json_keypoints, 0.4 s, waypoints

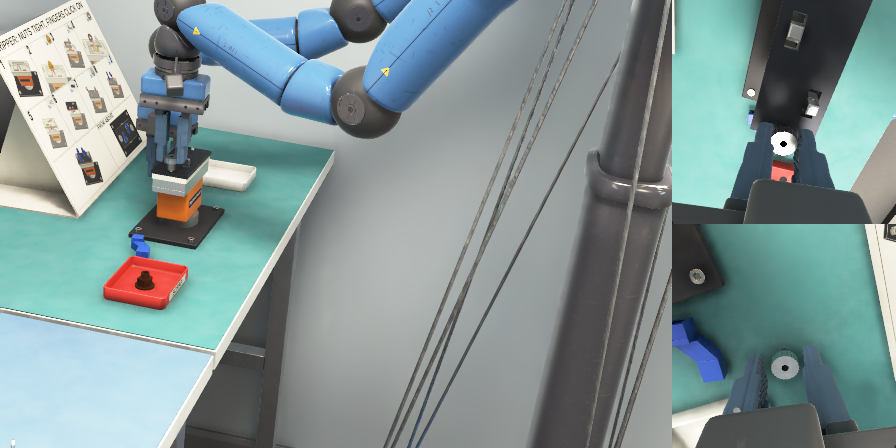R 635 -151 888, 0 0 -100, 99 -14 0, 32. L 559 54 1003, 0 0 -100, -100 -9 0, 20. Base. Camera 120 1462 1541, 11 -91 -39, -98 -17 12
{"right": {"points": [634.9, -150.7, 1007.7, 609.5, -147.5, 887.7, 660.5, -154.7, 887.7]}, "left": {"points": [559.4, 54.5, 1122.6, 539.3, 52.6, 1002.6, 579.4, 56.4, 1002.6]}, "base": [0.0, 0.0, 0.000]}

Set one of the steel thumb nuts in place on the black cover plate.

{"right": {"points": [635.3, -151.0, 1007.3, 609.9, -147.7, 887.3, 660.9, -155.0, 887.3]}, "left": {"points": [559.2, 53.8, 1121.1, 552.5, 61.6, 1001.1, 565.7, 46.1, 1001.1]}, "base": [0.0, -0.1, 0.000]}
